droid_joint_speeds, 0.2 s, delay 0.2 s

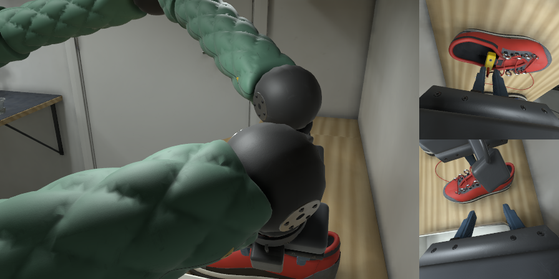R joints 89 49 -87 89 114 -67 -48, 881 -223 154, 6 57 -82, 99 -11 0, 60. L joints 108 5 -118 71 -73 83 -37, 897 -84 128, 3 23 -97, -99 11 0, 16. Torso joints 555. Base. Camera 862 -610 467, -15 91 -38, 99 15 -1

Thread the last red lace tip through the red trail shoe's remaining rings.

[0.00, 0.00, 0.00, 0.00, 0.00, 0.00, 0.00, 0.45, 0.07, 0.02, 0.05, 0.00, 0.03, 0.08, -0.03, 0.67, 0.000, 0.000, 0.000, 0.00]
